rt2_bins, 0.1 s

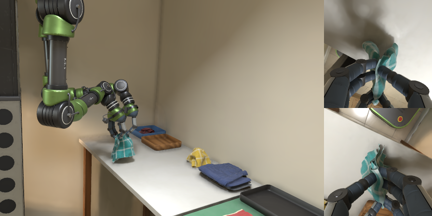R 363 -14 943, 15 15 -98, -61 79 2, 0, tips 0 -10 145, 12 5 146, -12 6 147. L 422 35 942, -15 -12 -98, 61 -79 0, 0, tips 0 8 142, 12 -8 145, -12 -9 144. Base. Camera -37 -1337 1376, 42 89 -20, 91 -42 6

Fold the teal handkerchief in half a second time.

0 125 134 128 128 128 133 255 128 128 128 128 128 128 128 128 128 125 136 128 129 127 133 255 128 128 128 128 128 128 128 128 128 128 128 128
